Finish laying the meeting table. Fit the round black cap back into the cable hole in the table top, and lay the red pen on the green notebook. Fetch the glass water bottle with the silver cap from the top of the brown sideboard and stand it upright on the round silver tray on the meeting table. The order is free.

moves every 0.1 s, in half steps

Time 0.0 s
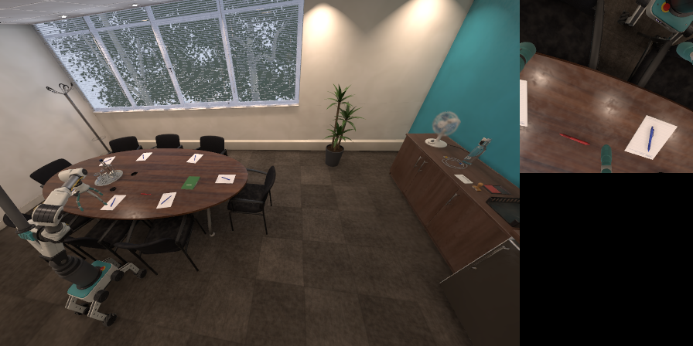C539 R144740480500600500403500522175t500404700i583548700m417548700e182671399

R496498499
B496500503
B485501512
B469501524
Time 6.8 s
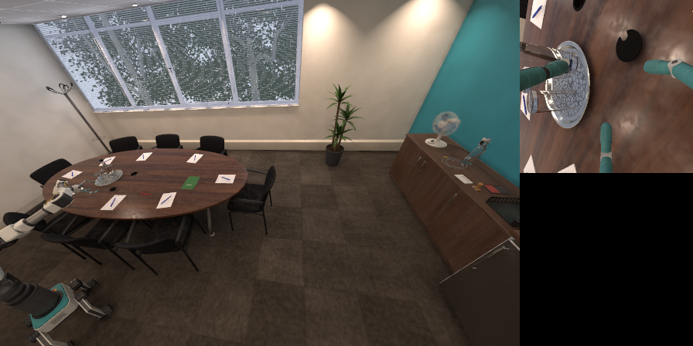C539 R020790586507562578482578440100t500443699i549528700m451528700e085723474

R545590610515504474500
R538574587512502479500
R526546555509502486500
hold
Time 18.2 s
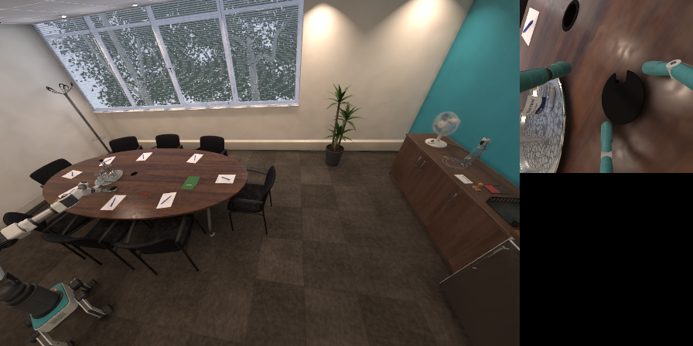C539 R033816614515556582490583445095t500447699i547527699m453527699e072740487

R499502497
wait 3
R501496496
hold
R499496502
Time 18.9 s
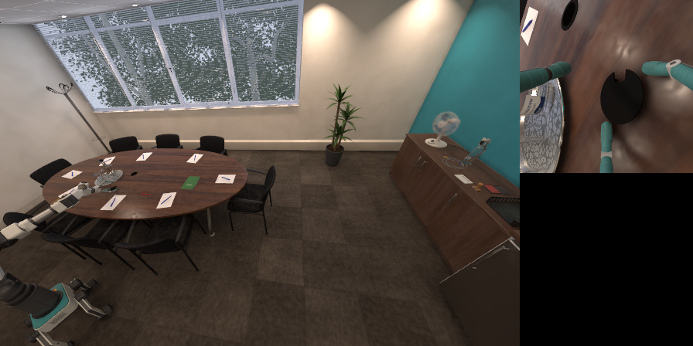C539 R033817614515556582490583445094t500447699i546527699m453527699e072740488

R498496506
R496496507
hold
hold
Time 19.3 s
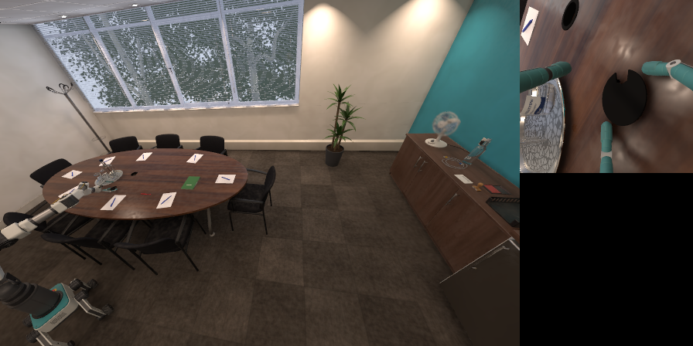C539 R033817616515556582490583445094t500447699i546527699m453527699e071741488

hold
hold
Rt500505500i496497500m505497500
R500498500
Rt500505500i496497500
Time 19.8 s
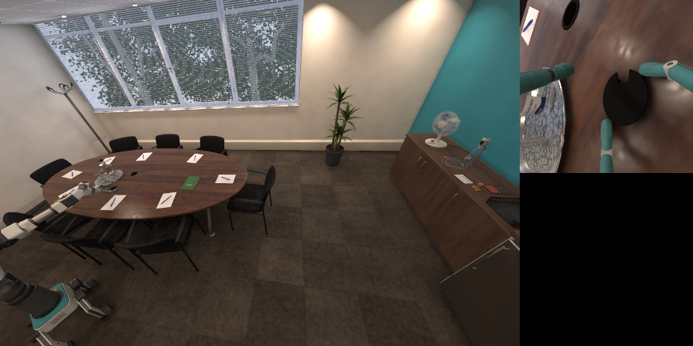C539 R033817616515556582490583445087t500450699i544525699m457525699e071741488

Rt500505500i496497500m504497500
Rt500501500i498499500m502499500
Rt500511499i486492499m514492499
R499496496t500523496i470483494m530483494
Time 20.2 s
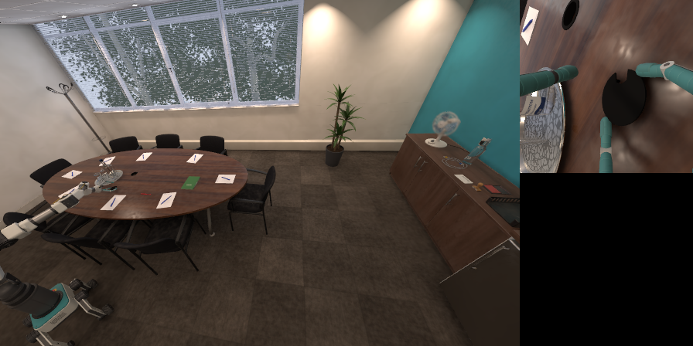C539 R033817616515556582490583445079t500455699i541523699m460523699e071741488

Rt500532492i458477488m542477488
Rt500491501i498504500m501504500
Ri519514504
Ri528516507
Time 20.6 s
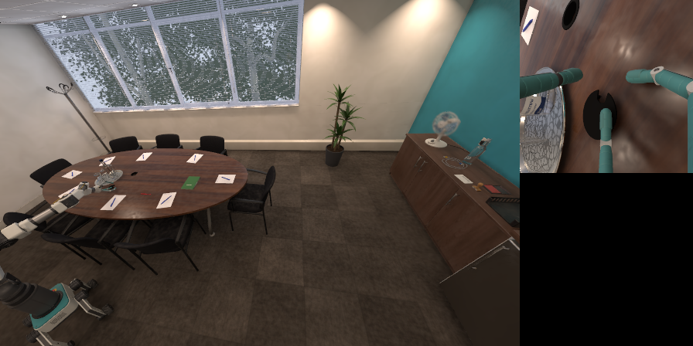C539 R032817616515556582490583445056t500462698i529517698m472516698e071741488

Rt500494501
Ri502501500m494507501
Rm494507501
R499496497500502500500t500498500i502501500m492509502
R493480502500512500500t500493500i507504500m486513501
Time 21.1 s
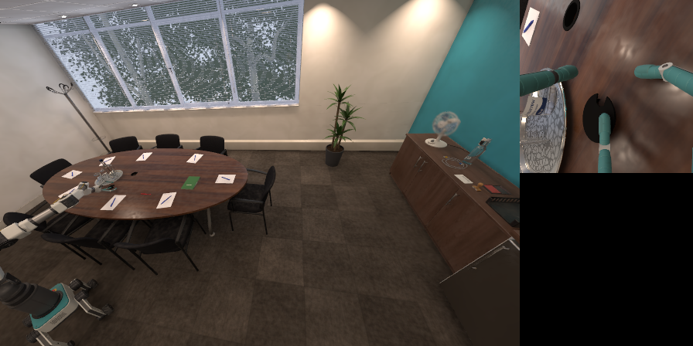C539 R033816616515556582490583445075t500454699i539523700m463519699e071741488

R484462505500524500500t500490500i509505500m482516501
R463462515500534500500m483516500
R448470522500540500500m488511499
R436484527500542500500m499500499
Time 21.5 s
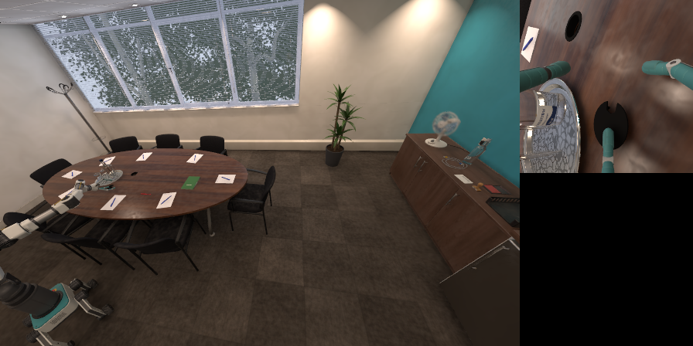C539 R029812618525556579482583447103t500446699i547527700m445535700e065748492

R433496528500540500500m506494500
R445510519501530498500m508492500
R461520510501520498500
R480526504
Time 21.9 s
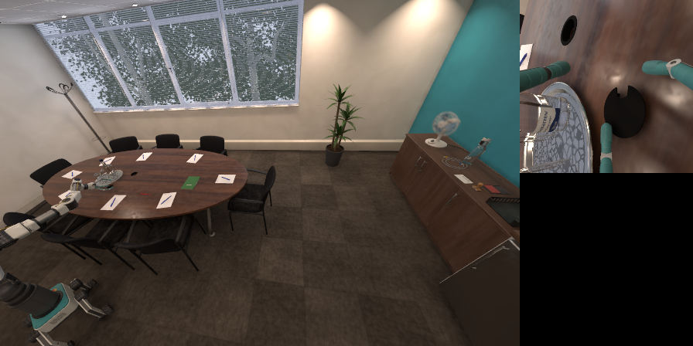C539 R021814622540557572473582450097t500445699i547527699m451528699e049759497

R492526499m501499500
R498520499
Rm502503501
Rm502503501
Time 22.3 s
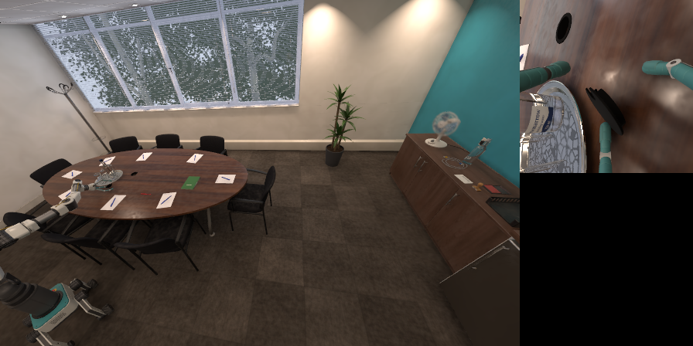C539 R020817622541556572472583451097t500445699i547527699m452526699e045761498

hold
R501496496m501502500
hold
Rt500497500i503502500m499504500
R501494496t500492500i507505500m493507500
R501492496t500491500i509505500m491508500
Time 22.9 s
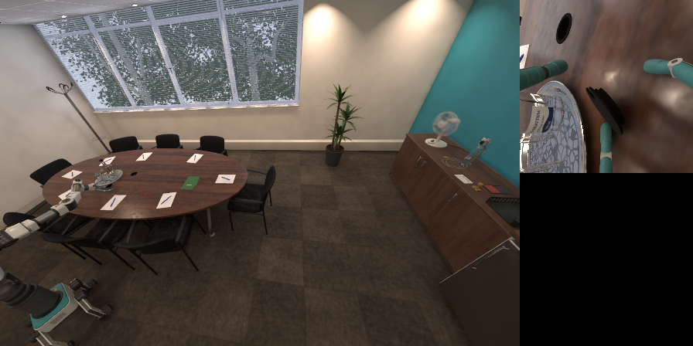C539 R021817622541556572472583451104t500440700i550528700m450529700e046761498

R499490496i508506500m490509500
R499490497i507505500m492508499
R499490497m493507499
R499490497i503503500m495506499
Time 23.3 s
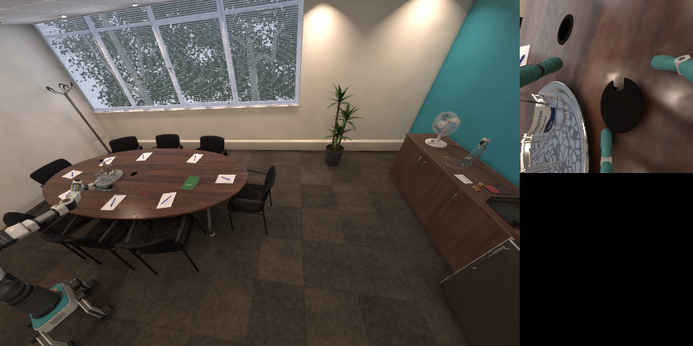C539 R021816622541556572472583451118t500436699i557532700m443533699e046761498

R499490497
R499490497i499500500
Ri498499500m499502500
Ri497498500m500501500
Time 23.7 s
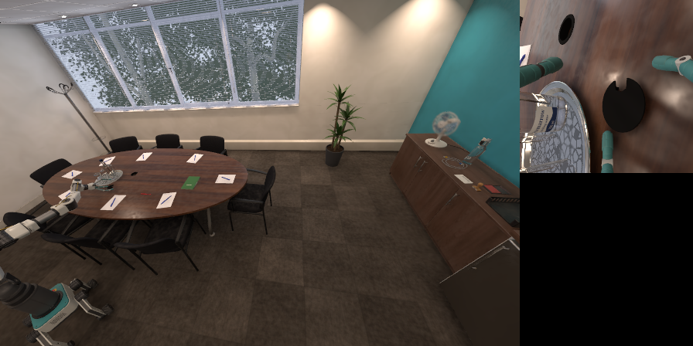C539 R020815622541556572473583451120t500436699i556533700m440537699e046760498

R501494496m502498500
Rm503496500
Rm503496500
hold
R499496497t500503500i498499500m503498500
R490496499t500505500i493496500m507496500
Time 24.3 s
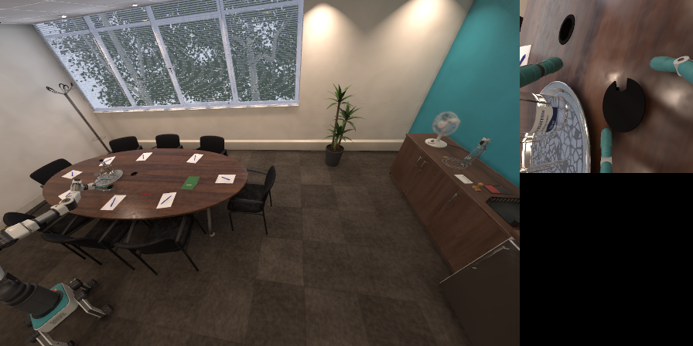C539 R020815622541556572473583451115t500436699i555532700m444533699e046760498

R479498499t500505500i491495500m505497500
R479500499t500505500i496498500m505497501
R485502499t500505500i497498500m505497501
R494502498i495497500m506496500
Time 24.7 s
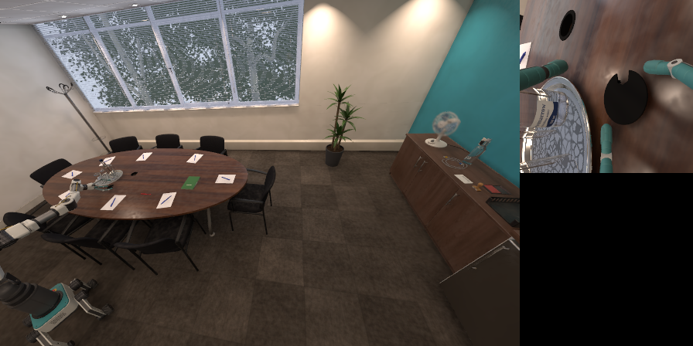C539 R018816622541556572473583451100t500443699i548528700m451529700e043761498

R499502497502500501500t500517499i478487498m521487498
R501502496t500503500i497498500m503498500e490500503
R501502496t500498500i505503500m496503500
Ri512508501m490508501
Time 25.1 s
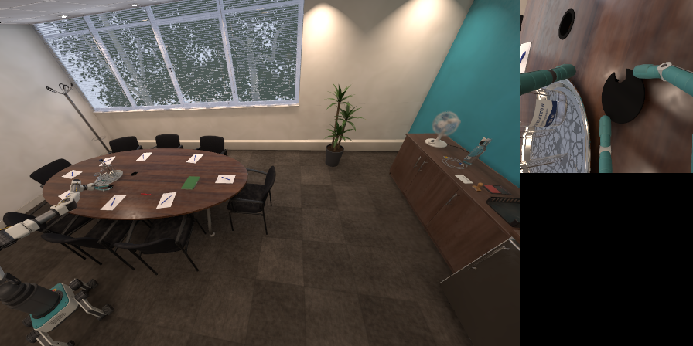C539 R018816623541556572472583451077t500452699i538521699m461521699e043761498

Ri507505500
Rt500499500i502501500m498501500
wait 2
R499498497t500506500i496497500m504498500
R498500499t500512500i491495500m509495500
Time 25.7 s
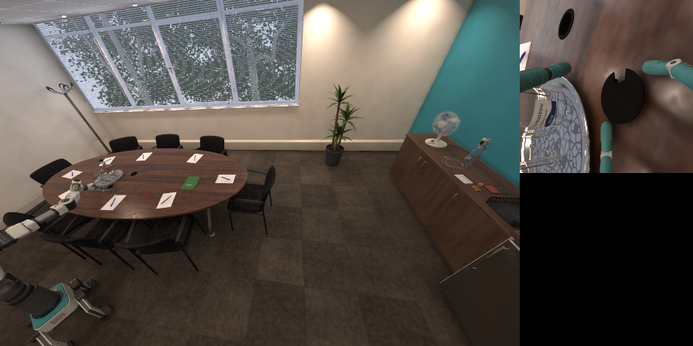C539 R018817623540556573472583452095t500447699i547527700m453527700e043761498

R498502499498498499500t500512500i490494500m510494500
Rt500511500i490494500m510494500
R501500498t500505500i500501500m500501500
R501498498500500500500t500501500i498500500m502500500
